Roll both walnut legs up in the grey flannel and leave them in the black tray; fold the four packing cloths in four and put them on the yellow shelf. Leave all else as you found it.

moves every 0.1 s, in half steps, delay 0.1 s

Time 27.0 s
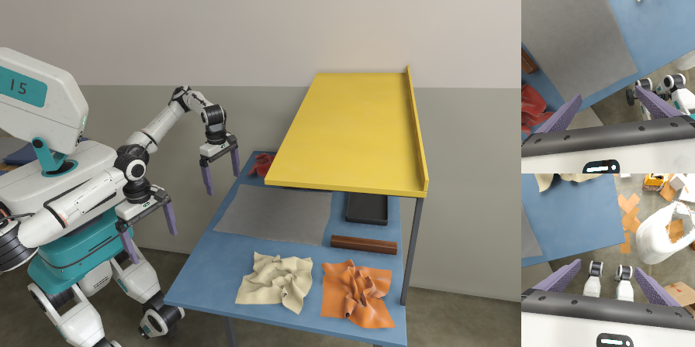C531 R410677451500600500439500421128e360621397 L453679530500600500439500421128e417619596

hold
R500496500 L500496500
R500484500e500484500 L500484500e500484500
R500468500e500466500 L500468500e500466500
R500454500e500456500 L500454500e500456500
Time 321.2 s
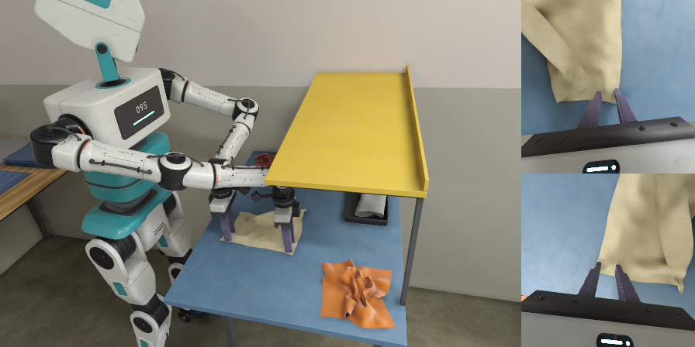C531 R507709478505600499521500598031e435620460 L457709496501600500478500402031e476626567

hold
R500508500501500502495 L499510503501498502495
R500510500
R498510501502500499495 L499510503501500502495
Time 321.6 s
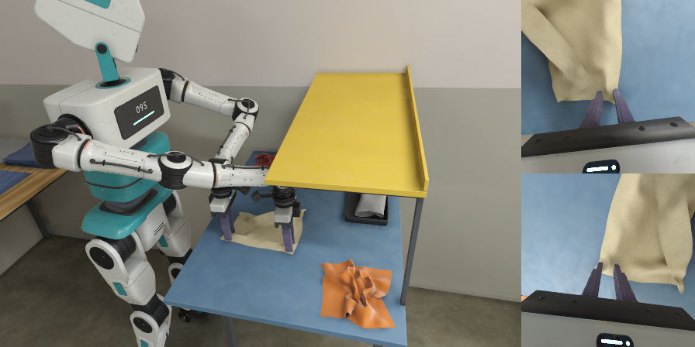C531 R507709478504600499521500598026e435620461 L457709496500600500479500402026e476626567

hold
R499508498500500500495 L501510502500500500495
hold
R500510500500500500495 L499510503500500500495
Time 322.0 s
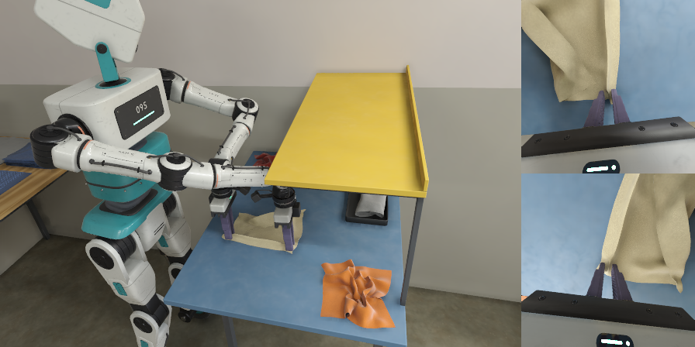C531 R507709478505600499521500598017e435620460 L457709496501600499479499402017e476626567

hold
R498510501501500502494 L499510503501500502494
R498508501501500502494 L499510503501500502494
L501510502501500502495
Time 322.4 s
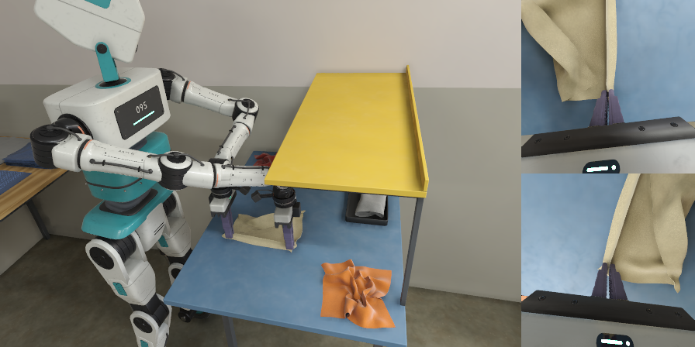C531 R507709478505600499521500598005e435620461 L457709496500600499478499402004e476626567

hold
hold
hold
R500510500
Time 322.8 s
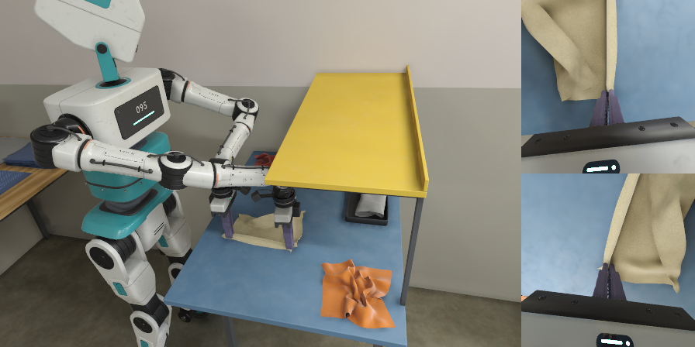C531 R507709478505600499521500598003e435620461 L457709496500600499478499402002e476626567

hold
R500508500
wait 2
L499508503
hold
L501510502
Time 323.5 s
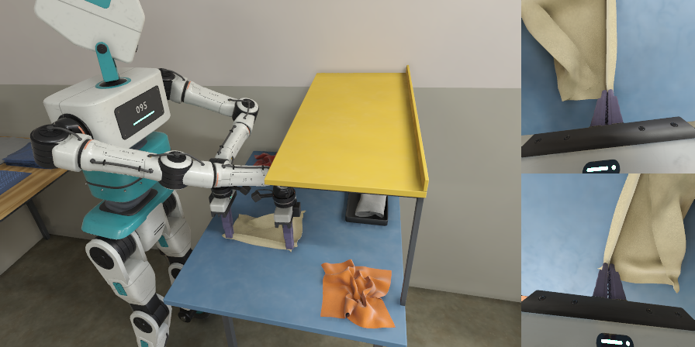C531 R507709478504600499521500598003e435620461 L457709496500600499478499402002e476626567

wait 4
L499508503
hold
hold
L501510502
hold
hold
hold
L499508503
hold
hold
L501510502
hold
hold
L499508503
hold
hold
L501510502
hold
hold
L499508503
hold
hold
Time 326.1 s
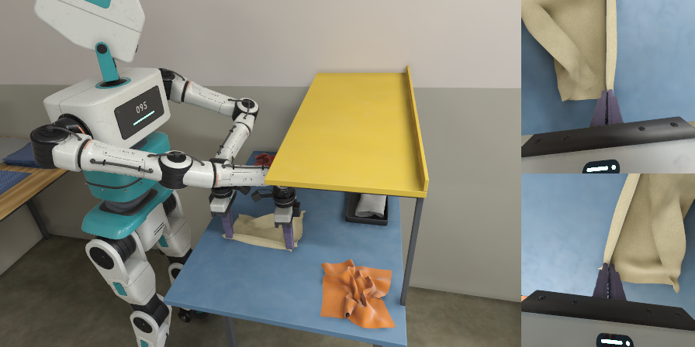C531 R507709478504600499521500598003e435620461 L457709496500600499478499402002e476626567

hold
L501510502
hold
hold
L499508503
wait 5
L501510502
hold
hold
hold
L499508503
R499506498 L499506503
R497504499 L499504503
R497500499 L499500503
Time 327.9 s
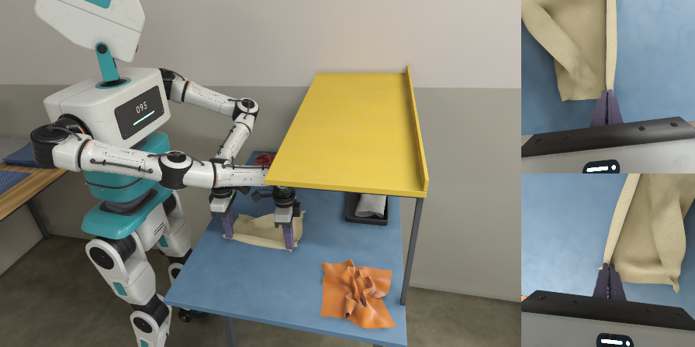C531 R507709478504600499521500598003e435620461 L457709496500600499478499402002e476626567

R496494499502502499500 L497494503502500499500
R492488501502506499500 L493490505502504499500
R485486501499514498500 L486486509500514500500
R475486502499524498500 L480486515500524500500
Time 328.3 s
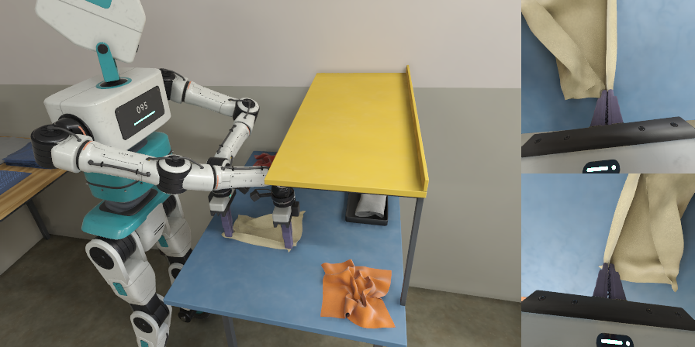C531 R507708478505600499522500598003e435620455 L456708496500600500478500402002e476626567

R468486500500530500500 L479486524502528499500
R464484500502530499500 L482484527503530501500
R465482497500530500500 L487480530501530502500
R466478495501532502500 L494478532501530502500
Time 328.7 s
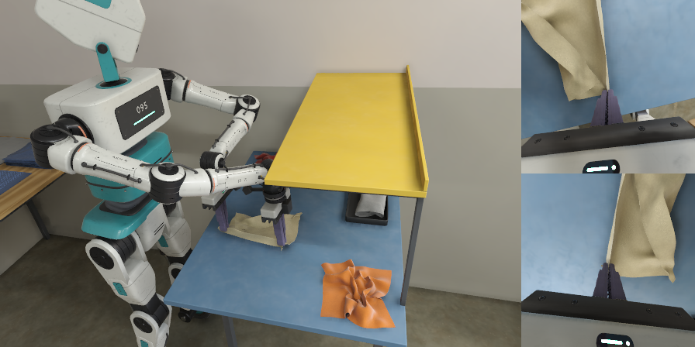C531 R500704478506600498542499591003e433619443 L452704501501600500459500409002e477623570

R468476494501532502500 L497476535502530499500
R467474490501530502500 L501474538502530499500
R467470490501530502500e492480465 L501472540500530500500
R468468492501530502500 L504468541500532500500
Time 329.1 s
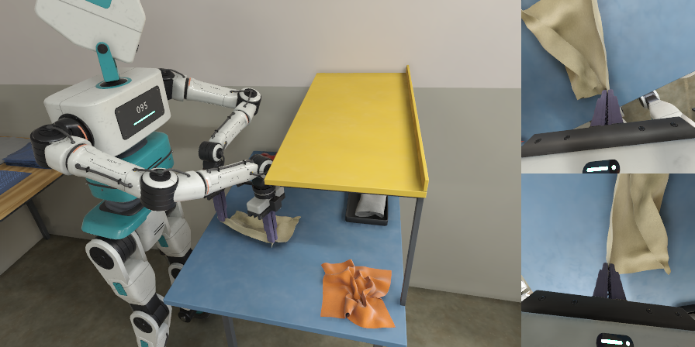C531 R493699477505600497562499579003e431617434 L451699509501600500439501421002e479619577

R468466494501530502500 L506466540502532499500e504464537
R466464495501530502500 L509464537502530499500e504462537
R470460498503530503500 L511460532500528500500
R470458500506530504500 L513456531498530501500
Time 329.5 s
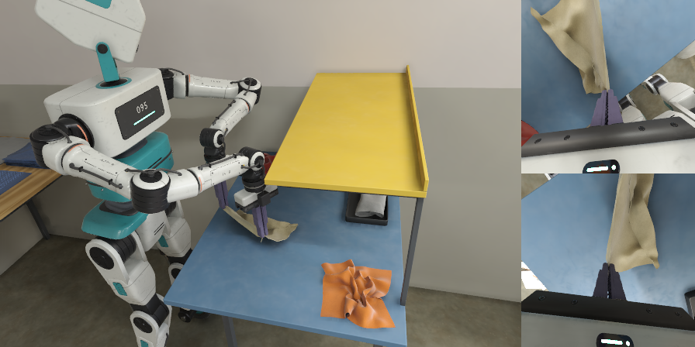C531 R486691475504600496578499562003e428613427 L452691517501600500422501437002e480612586

R471452502508530504500 L518452532497530499500
R471448502508528504500 L521450529497530497500
R471446502506528504500 L520446527497528499500
R472444504506530504500 L522444526497528499500
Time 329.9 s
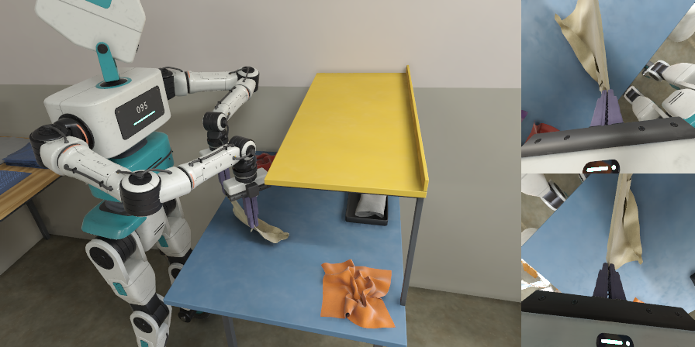C531 R479681475502600501590498543003e426610421 L456681524502600497410500456002e479604597

R472444505508530504500 L523444524497530499500
R470446506508528504500 L522446522497530499500
R470450506506528504500 L521448518497530499500
R471450508503530503500 L522450515497530499500
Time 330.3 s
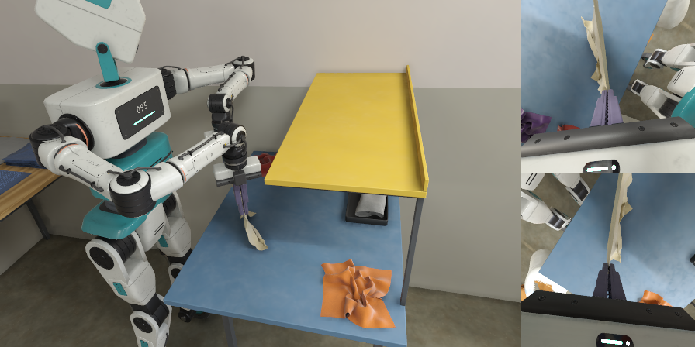C531 R473669477501600506597498522003e423606416 L461668529502600494403500477002e475597607

R470450511501530502500e496474489 L524452513500530500500e491472522
R469452509501530502500e497470492 L524452513500530500500
R469452509501530502500 L525452510500530500500
R468454511503530501500 L526454508500530500500
